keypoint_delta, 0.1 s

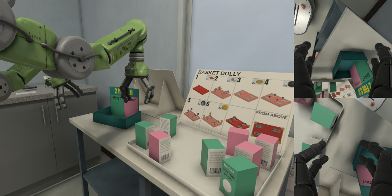R -40 157 658, 0 100 1, -95 0 30, 68, tips 18 -42 147, 18 42 147, -18 42 147, -18 -42 147. L -394 205 845, 36 93 10, 23 -19 96, 126, tips 19 74 147, 18 -74 146, -18 -74 146, -18 74 147. Base. Camera 320, 0 23 97, 100 1 0

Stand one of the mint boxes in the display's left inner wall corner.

R516519452494499472510500524t500500500i500500500m500501500r500499500 L500500500499500495501499504t499500499i500500501m500500500r500500500 B500500500
